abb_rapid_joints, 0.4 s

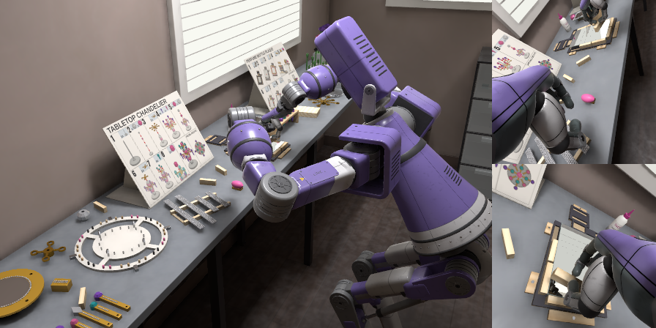R joints 151 42 -114 110 70 -69 84, 579 -141 79, -4 3 -100, 98 -18 -4, 2, tips 18 34 107, 19 57 108, 6 45 65, -10 42 58. L joints 123 76 -64 120 100 -72 1, 471 229 153, 0 0 -100, -70 71 0, 11, tips 17 -29 106, 18 -65 108, 7 -44 74, -10 -40 66. Torso joints 253. Base. Camera -290 1344 827, 50 -74 -45, -84 -54 -3
T_ROB_R: MoveAbsJ [151.4,41.9,-114.2,110.5,69.6,-69.2,84.3], vmax, fine, tool0;
T_ROB_R: g_MoveTo 2.0;
T_ROB_R: Set_thumb [17.8,33.6,106.7];
T_ROB_R: Set_index [19.0,56.6,108.0];
T_ROB_R: Set_middle [6.4,44.7,64.6];
T_ROB_R: Set_ring [-9.8,42.4,57.6];
T_ROB_L: MoveAbsJ [122.5,75.6,-63.7,120.1,100.0,-72.4,0.8], vmax, fine, tool0;
T_ROB_L: g_MoveTo 10.8;
T_ROB_L: Set_thumb [17.4,-28.5,106.4];
T_ROB_L: Set_index [17.7,-64.7,107.9];
T_ROB_L: Set_middle [6.7,-43.8,74.0];
T_ROB_L: Set_ring [-9.8,-40.3,65.7];
Set_torso [253.3];
Set_base [0.0,0.0,0.0];

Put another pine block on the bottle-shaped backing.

T_ROB_R: MoveAbsJ [151.3,40.0,-115.2,102.1,76.1,-81.0,101.9], vmax, fine, tool0;
T_ROB_R: g_MoveTo 0.4;
T_ROB_R: Set_thumb [17.8,37.6,103.7];
T_ROB_R: Set_index [19.6,52.5,105.9];
T_ROB_R: Set_middle [6.4,44.8,64.6];
T_ROB_R: Set_ring [-9.8,42.0,57.9];
T_ROB_L: MoveAbsJ [122.4,75.6,-63.8,120.1,99.9,-72.4,0.8], vmax, fine, tool0;
T_ROB_L: g_MoveTo 11.0;
T_ROB_L: Set_thumb [17.3,-28.6,106.4];
T_ROB_L: Set_middle [6.7,-43.8,73.6];
T_ROB_L: Set_ring [-9.8,-40.4,65.8];
Set_base [0.1,-0.2,0.0];
